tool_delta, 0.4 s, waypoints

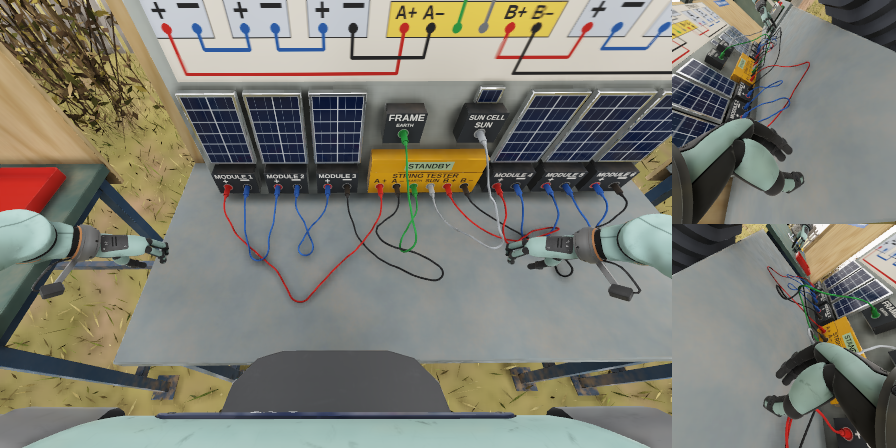R 409 544 279, 6 99 13, -91 0 42, 26, tips 13 20 105, 18 58 105, 3 59 106. L -402 540 279, -5 99 13, -92 1 -40, 26, tips 13 -20 104, 18 -59 106, 3 -59 105. Base. Head 0 54. Camera 631, 0 82 57, 100 0 0

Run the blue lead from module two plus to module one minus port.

R500500500500500500499t500501500i501500500m501500500 L502508502499500497499t500500500i500499500m500500500 B500500500
